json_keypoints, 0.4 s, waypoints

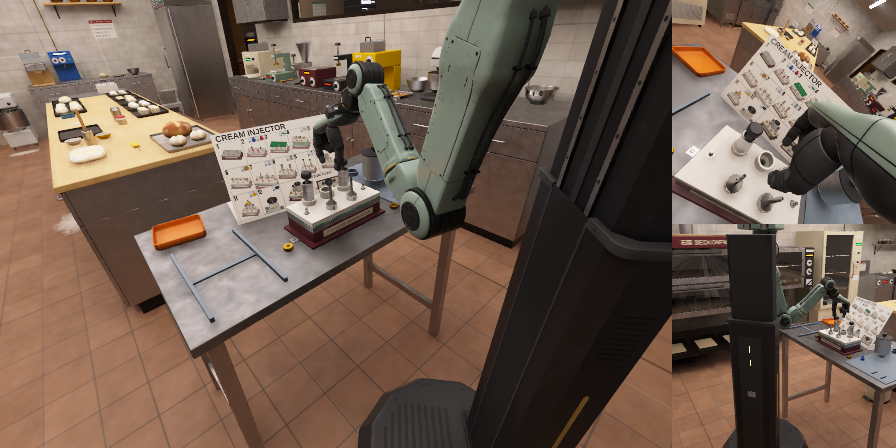R 382 -384 206, 3 -3 -100, 74 -67 4, 31, tips 19 22 149, 19 92 150, 8 53 93, -13 48 81. Base. Camera 211 472 535, 16 -83 -53, -99 -15 -6
{"arm": {"points": [378.8, -380.9, 326.0, 363.5, -367.1, 205.1, 401.2, -401.0, 207.1], "thumb": [19.3, 22.5, 149.3], "index": [19.3, 91.8, 149.7], "middle": [8.0, 52.6, 92.7], "ring": [-13.2, 48.2, 80.8]}, "base": [0.0, 0.0, 0.000]}

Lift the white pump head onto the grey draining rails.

{"arm": {"points": [379.0, -380.7, 326.0, 332.2, -338.7, 203.4, 432.7, -429.0, 208.7], "thumb": [18.6, -41.1, 129.3], "index": [26.1, 154.2, 127.3], "middle": [5.0, 153.5, 128.0], "ring": [-17.5, 153.2, 124.3]}}
